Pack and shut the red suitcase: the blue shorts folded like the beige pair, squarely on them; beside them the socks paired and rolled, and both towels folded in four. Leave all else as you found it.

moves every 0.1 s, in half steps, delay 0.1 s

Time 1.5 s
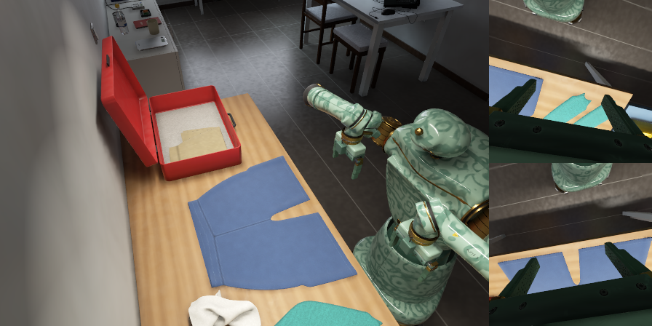C544 R581714468500600500536500407110e560681535 L607721376500600499537499407110e655681325

hold
R502496500 L502496500
R502490502e505488503 L502490502e507486503
R502480502e511478506 L502480502e511472504
R504472501e513468506 L502470502e511464508
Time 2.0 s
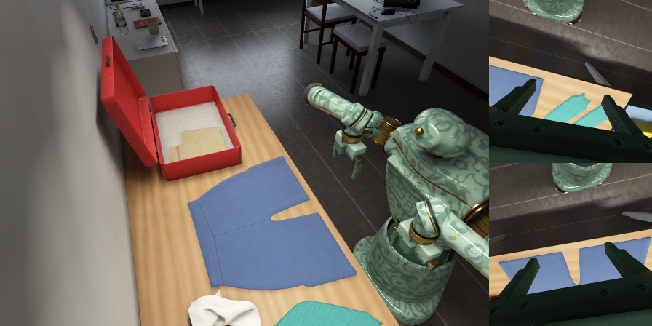C544 R581712469500600500536500407110e561680535 L607720376500600499537499407110e656680325

R504466501e515462506 L504464501500500502500e513460508
R502460502500500502500e517456507 L502460502e514454510
R502450502e521448507 L502452502e514446512
R502448502e521448507 L502448502e512446512
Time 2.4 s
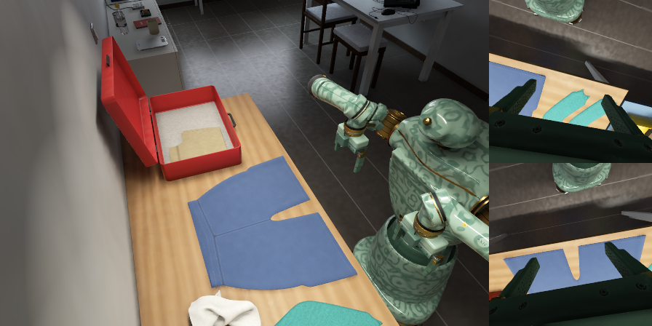C544 R581704469499600500536500407110e564671536 L608711376500600499537500407110e659671327

R500450500e519450507 L502450500e512448512
R500456500e517454505 L500456500e512452510
R502460500e517456505 L500460500e510454511
R502462500e515458506 L500462500e509458509
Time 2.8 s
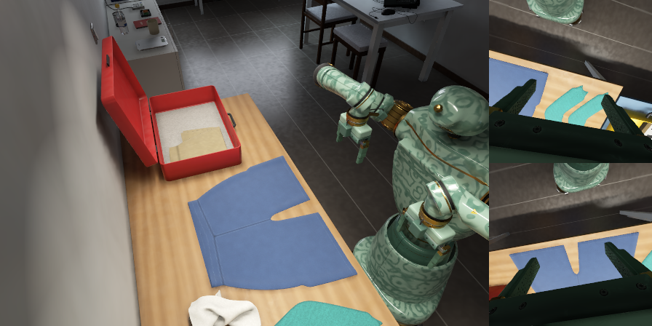C544 R582694469499600500536500407110e569661537 L608701376500600500537500407110e661660330

R502462500e515460504 L502462500498500502500e507460507
R502460500e515458506 L502460502e509456509
R502460500e515458506 L502458502e507456509
R500460500e515458506 L500460500500500500500e507456509
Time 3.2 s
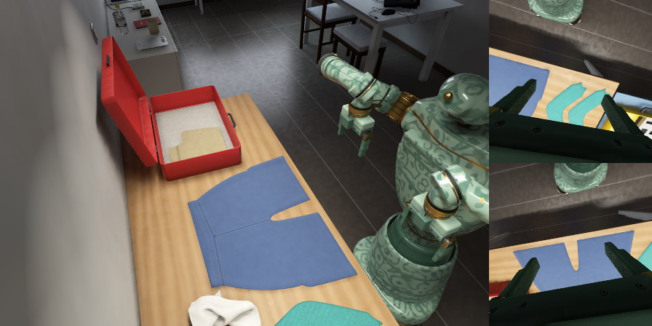C544 R582685469499600500536500407110e572651538 L608693377499600499537499407110e663651332

R500462500e513458504 L500460500e507458509
R502462502e513460504 L500462500e507458507
R500458502e515456504 L500458500e507454509
R500458500e515456504 L502458500e507456509
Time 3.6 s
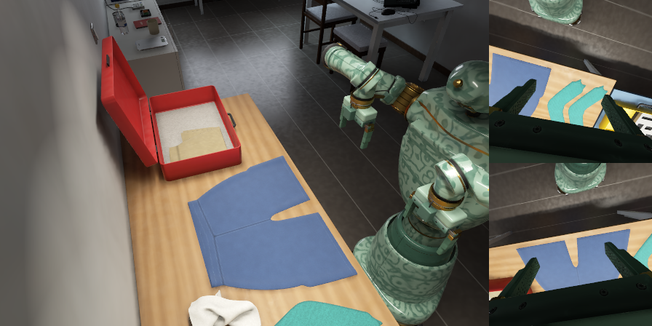C544 R582677469499600500536500407110e575642538 L608684376500600499537499407110e665641334

R500462500e512460502 L502462500e507462507
R500466500e511464502 L500468500e505464505
R500462500e511460502 L500462500e505458507
R502458500e512454502 L500456502e506454509
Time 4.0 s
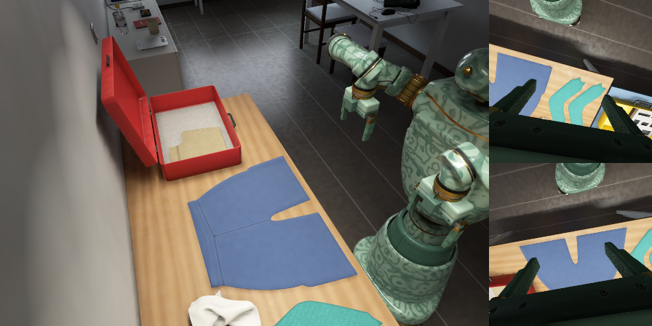C544 R581669469499600500536500407110e578633539 L608676376500600499537499407110e666633335

R502458500e512456502 L500458502e505456507
R500462500e511460502 L500464500e505460507
R500464500e511462502 L500464500e505460505
R500462500e511460502 L500462500e505458507
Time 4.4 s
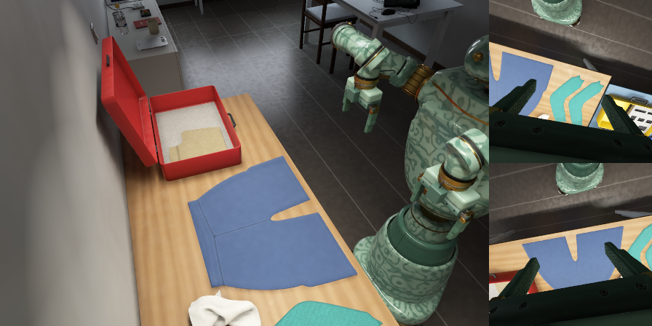C544 R581660469499600500536500407110e580624539 L608668376500600499537499407110e667623337

R500462500e509460503 L502462500e505460505
R500458500e511456502 L502458500500500500500e505456507
R500460500e511456502 L500458500e503456508
R500462502e509458503 L500460500e503458508
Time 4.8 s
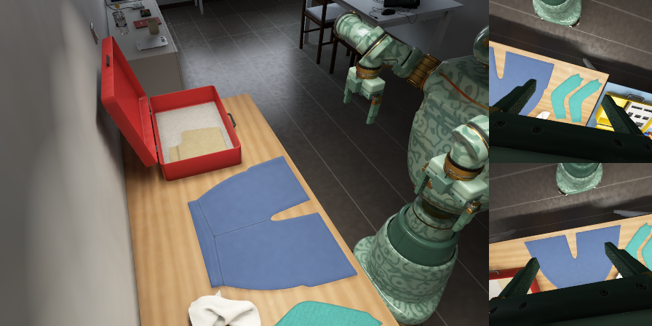C544 R581652469499600500536500407110e582615539 L608659376500600499537499407110e669614339

R500462500e508458501 L500462500e503458506
R500458500e508456501 L500460500500500500500e503454508
R500460500e508456501 L500460500e503454508
R500466500e506460501 L500466500e503460506
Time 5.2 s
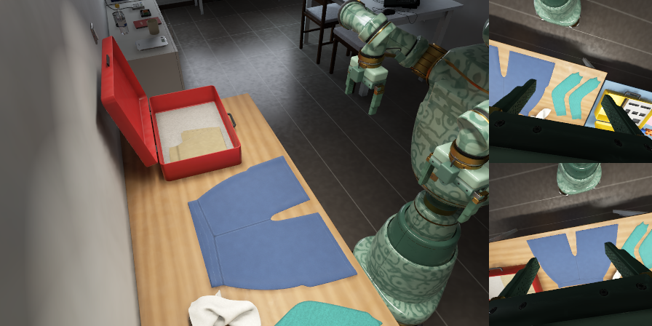C544 R581643469499600500536500407110e584605539 L608651376500600499537499407110e669605340

R500474500500500498500e504466501 L500474500e500466502
R500482500e502476502 L500482500e500476502
R500490500 L500490500500500500500e500488502
L500498500e500496502
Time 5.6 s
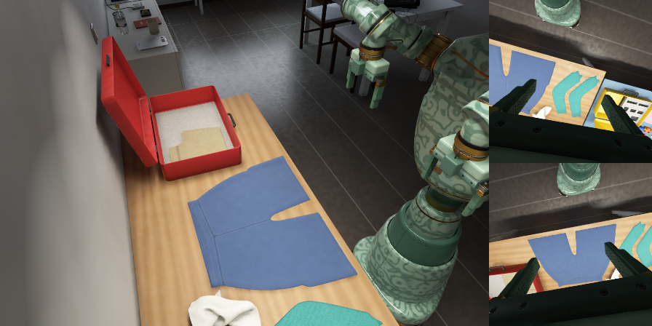C544 R581639468500600500536500407110e585598540 L607646376500600499537499407110e670597341

hold
hold
hold
R474496528499510506500 L479496507499502504500
R446494557500520512500 L458496515498502511500
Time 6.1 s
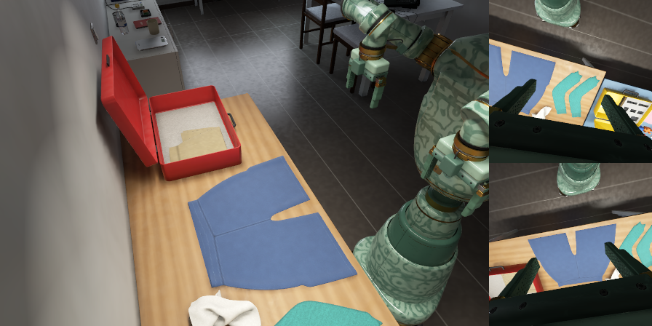C544 R581639468500600500536500407110e585598539 L607646376500600499537499407110e670597341

R432492571501524516500 L447496521496502513500
R434492571501526516500 L446494519496504513500
R436492569501526516500 L450494516498504512500
R436492567501524516500 L450496514498504512500
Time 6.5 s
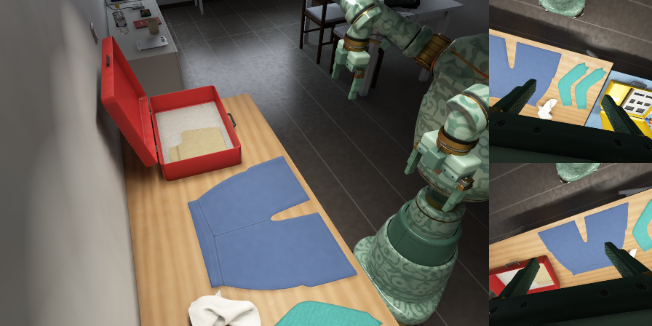C544 R568637482490600500520502402110e589599550 L597645379493600497535499406110e663597344

R436492569501524516500 L448496514496504513500
R434490571501526516500 L448496516496504513500
R434492571501526516500 L448494518496504513500
R434492569501524516500 L448494516496502513500
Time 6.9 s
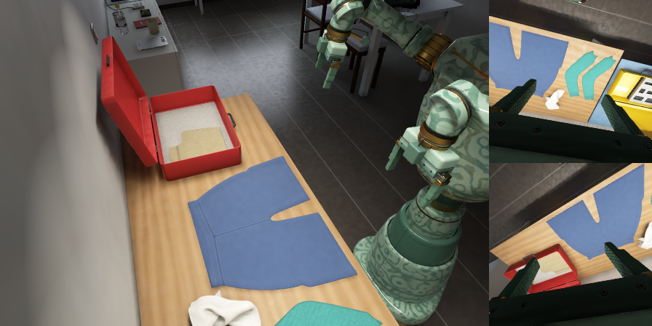C544 R554636496480598502502503400110e593601559 L586645382484599495532500405110e656597348

R436490569501524518500 L448496516496502513500
R436490569501526518500 L448496514498504512500
R434490571501526516500 L448494516498504512500
R440492566502522514500 L454494515496504513500
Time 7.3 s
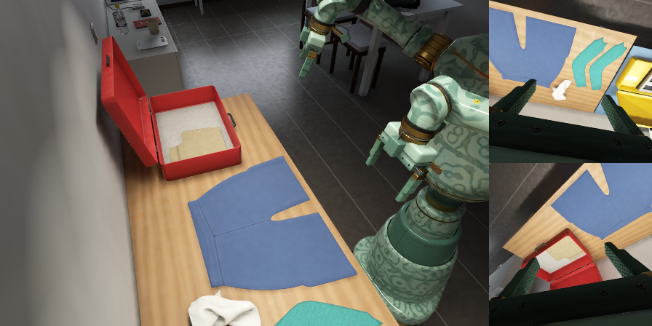C544 R540634511469595507483501402110e596603564 L574644385476597492530500405110e649598353

R462494542502514510500 L471498511
hold
hold
hold
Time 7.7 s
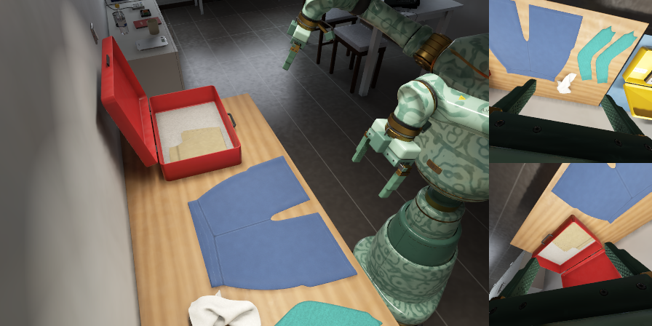C544 R531633520464593510472500404110e597604566 L567644388471595491528500404110e645599356

hold
L500498500
L500496500
hold
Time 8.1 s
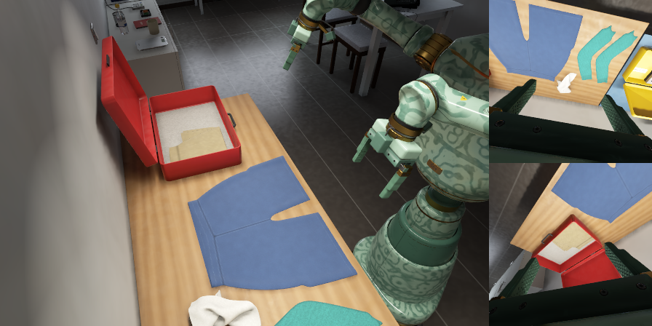C544 R531633520464593511472500404110e597604566 L567644387471595491528500404110e645599356

hold
hold
hold
B501499500
B503496500
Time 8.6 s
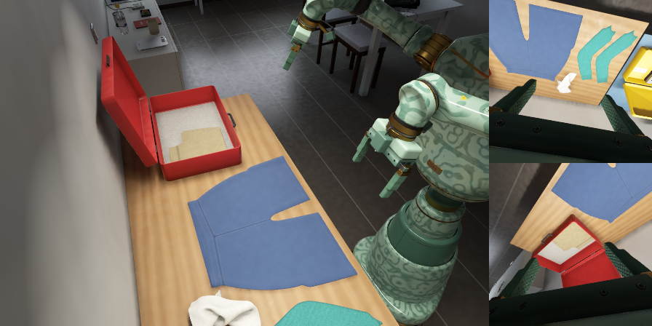C544 R531633520464593511472500404110e597604566 L567643387471595491528500404110e645599356

B506493500
B509489500
B512485500
B515481500
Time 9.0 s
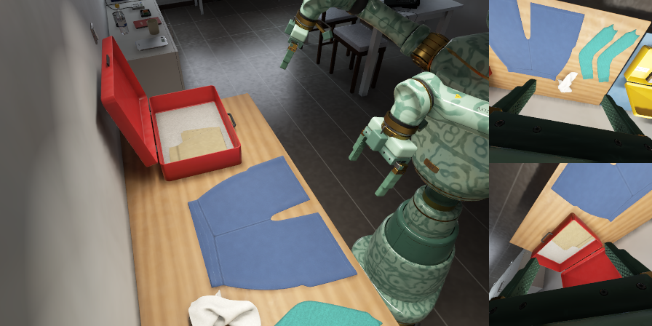C544 R528633521464593511472500404110e593604568 L564643389470595491528500404110e642599358

B517478500
B520475500
B522472500
B524470500
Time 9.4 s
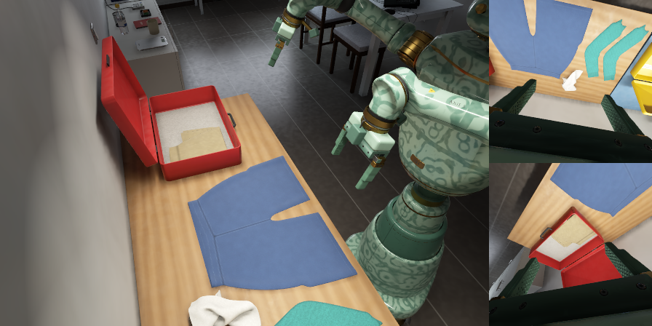C544 R518633527464593511472500404110e583604573 L554643395470595491528500404110e632599364

B526468500
B526467500
B527466500
B528466500
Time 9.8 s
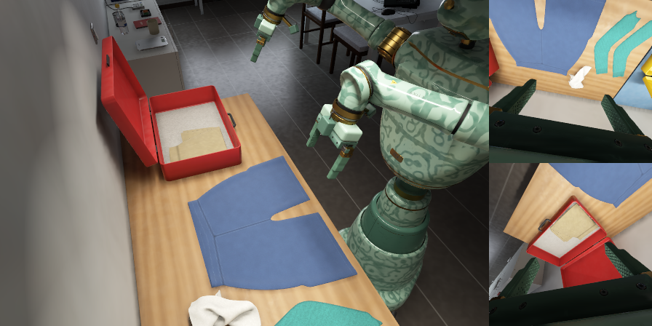C544 R503633536464593511472500404110e568604582 L539643404471595491528500404110e617599373

B528465500
B527466500
B526467500
B525469500
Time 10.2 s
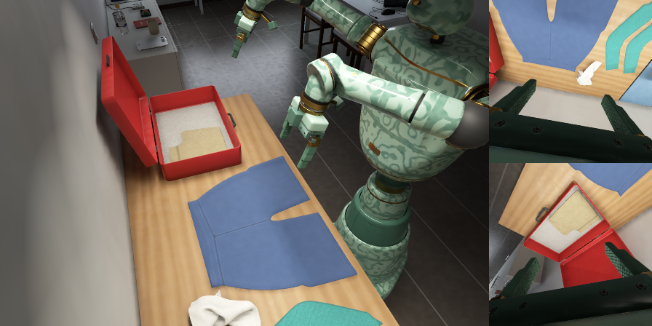C544 R486633545464593511472500404110e552604591 L522643413471595491528500404110e600599382

B523471500
B522473500
B520475500
B517478500
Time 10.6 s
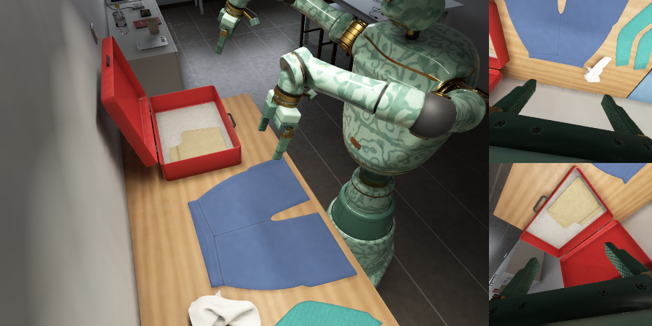C544 R472633554464593511472500404110e537604599 L508643421471595491528500404110e586599390

B514482500
B511486500
B508490500
B506493500
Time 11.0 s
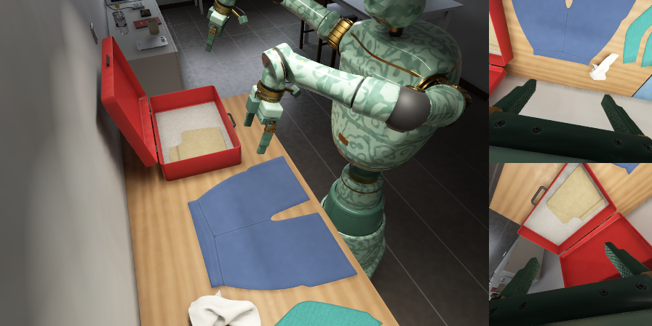C544 R463633559464593511472500404110e529604605 L499643427471595491528500404110e577599395

hold
hold
hold
hold
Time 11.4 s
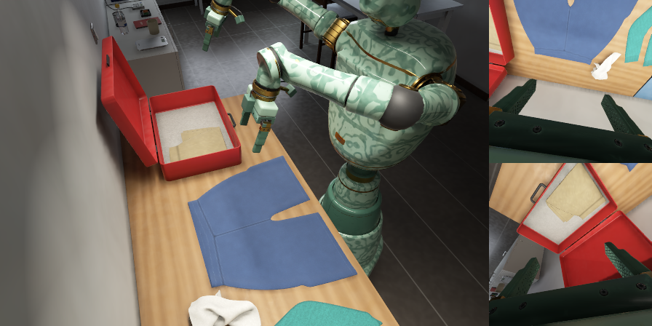C544 R461633560464593511472500404110e527604606 L497643428471595491528500404110e575599396

hold
hold
R496524501499498494500 L505526479501498496500
R494550501498494490500 L510554458503498493500
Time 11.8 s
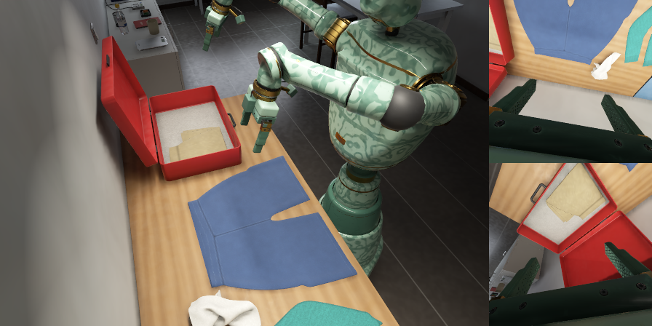C544 R461633560464593511472500404110e527604606 L497643427471595491528500404110e575599396

R492562501498492488500 L508566448503498491500
R492560501498492488500 L506566448503498491500
R492558503496494488500 L508564450503498491500
R494558503496494488500 L511564452503496491500
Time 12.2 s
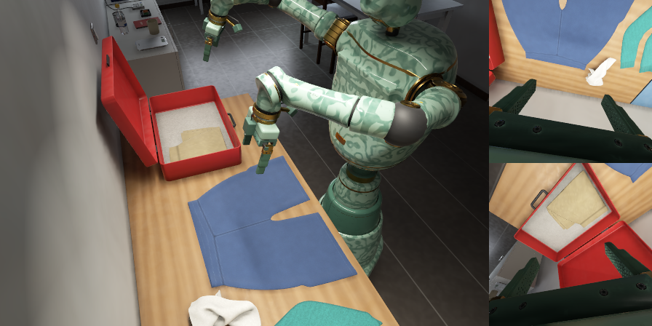C544 R459645560471595508477501403110e525609606 L499656417476597493530500405110e577607391

R494558503498494488500 L508564450503496491500
R492560503498492488500 L508564448503498491500
R492560501498492486500 L508564450503498491500
R492558503498494486500 L508564450503496491500
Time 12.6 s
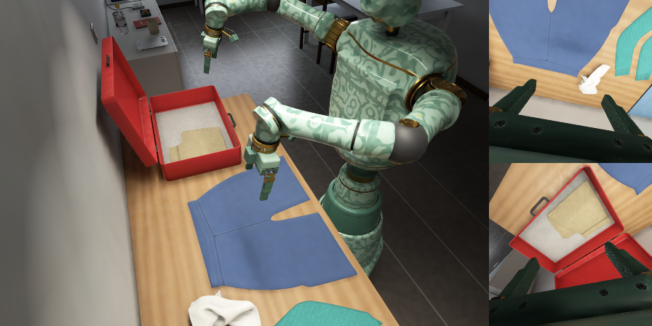C544 R457658561480598505482501402110e522614605 L501670407483598495532500405110e578615386

R492558503498494488500 L508564450503496491500
R492558501496492490500 L508564450503498491500
R492558501496492488500 L510562450501498492500
R492558503498494488500 L510562450501498492500
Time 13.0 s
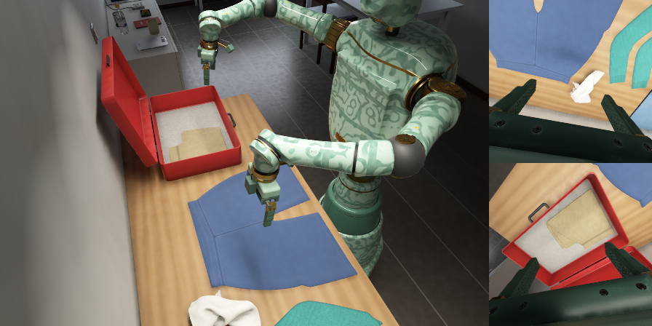C544 R455671561489599503488501401110e519618603 L503684396490599497534501406110e579624384

R492558503498494488500 L508564450503496491500
R494554503498494488500 L507562452503496493500
R494544503499494492500 L506548463501498496500
R496530503499496496500 L506532475499500496500
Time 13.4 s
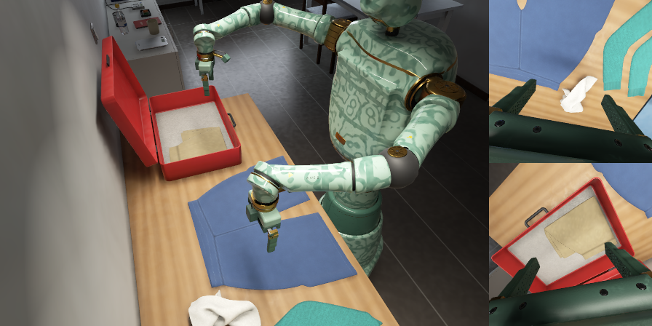C544 R453684561499600501492501400110e516623599 L505698385496600499536500407110e578632385

R498524502499498496500e492500489 L505524481499500496500
R502526498499496494500 L503524481501498496500
R498520500e491450467 L503524481e495510507
R497510505500500498500e496444472
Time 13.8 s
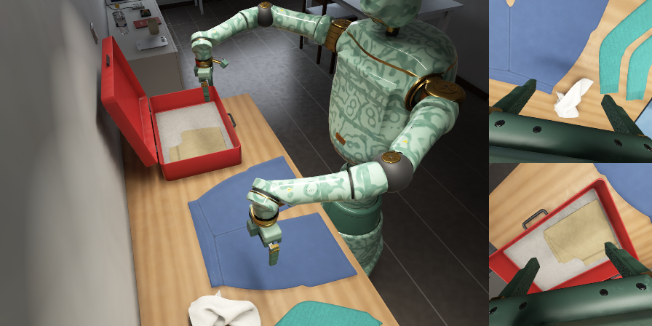C544 R453690561503600500496500400110e514624596 L506705380500600500537500407110e576636386

Re500470488
hold
hold
L500500500
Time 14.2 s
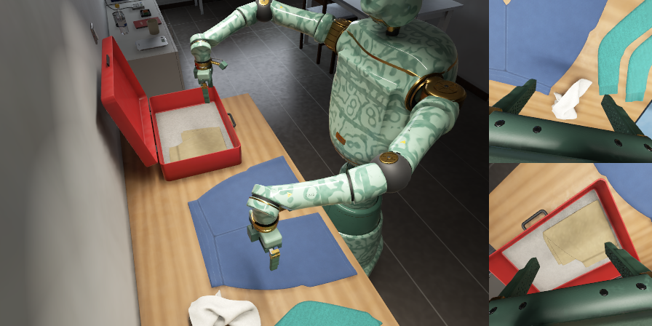C544 R452692562503600500496500400110e513617592 L506706379500600500537500407110e576636386

hold
R504498497 L502500498
hold
L500500500
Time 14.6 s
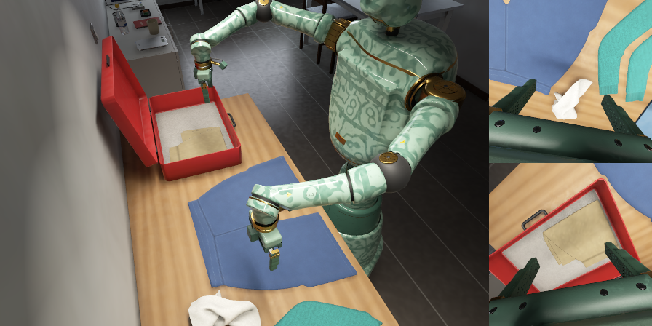C544 R452692562504600500496500400110e513617592 L506707379500600500537500407110e576636386

R500498500
hold
hold
B500502498
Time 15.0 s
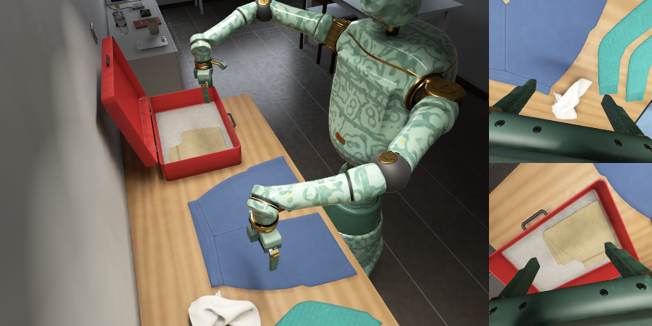C544 R452691561503600500496500400110e513617592 L506707379500600500537500407110e576637386

B499507495
B497513490
B496519485
B496525481
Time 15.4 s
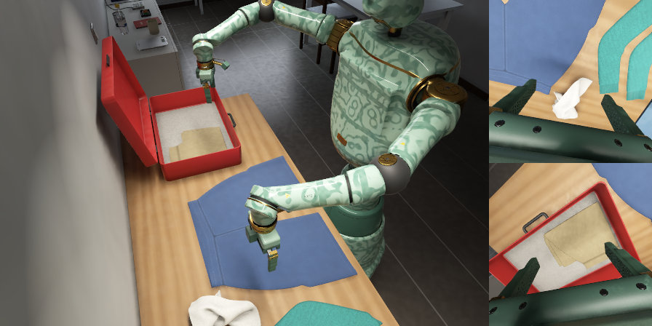C544 R455692562504600500494500400110e516617591 L505707378500600500535500406110e576637385

B495531477
B494536472
B493541468
B492545465
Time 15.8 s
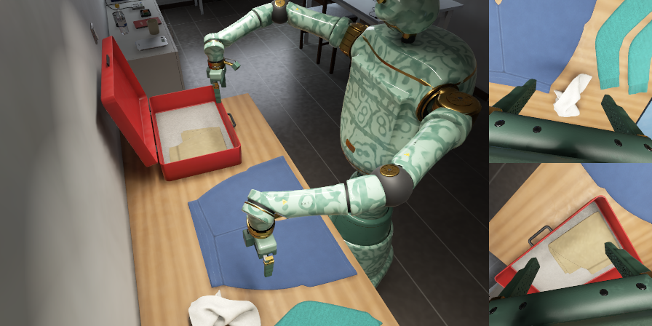C544 R467692561504600500486500401110e529617586 L503707374500600500528500404110e574637376

B492548463
B491552460
B491554458
B491556457
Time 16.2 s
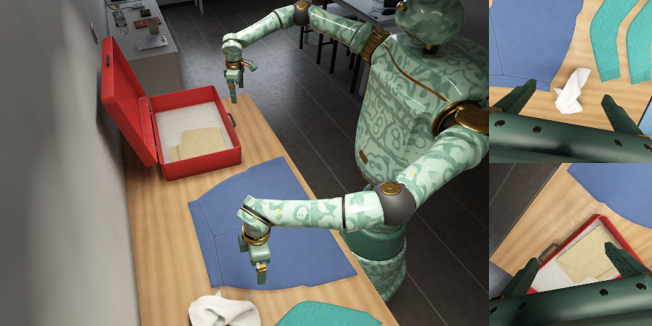C544 R485692559503600499475500403110e549617577 L499707369500600500516500401110e570637363

B491556457
B491556457
B491556457
B491555458
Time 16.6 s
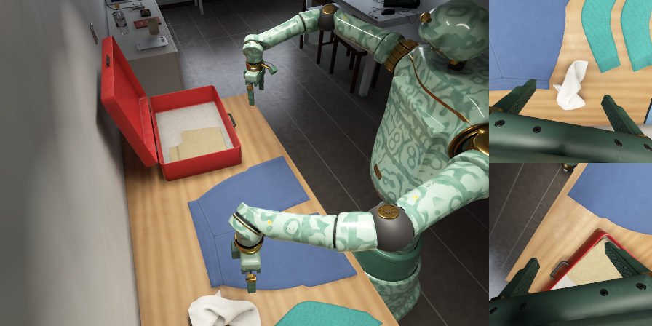C544 R505691553503600499463500407110e570617564 L495707363500600500504500400110e564637349

B492553460
B492550461
B492546464
B493542468
